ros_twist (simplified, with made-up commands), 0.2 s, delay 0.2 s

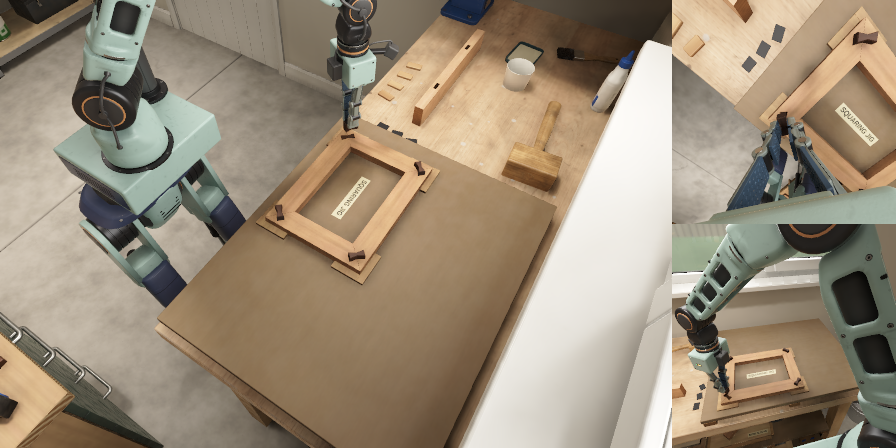R 345 349 127, 0 0 -100, 85 -52 0, 13. Base. Camera 754 -329 864, -31 46 -83, 83 55 0

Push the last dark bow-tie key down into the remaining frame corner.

twist: {linear: {x: -0.002, y: -0.001, z: -0.023}, angular: {x: 0.01, y: 0.01, z: -0.30}}
gripper: {position: 0.000}
cmd_vel: {linear: {x: 0.000, y: 0.000}, angular: {z: 0.00}}
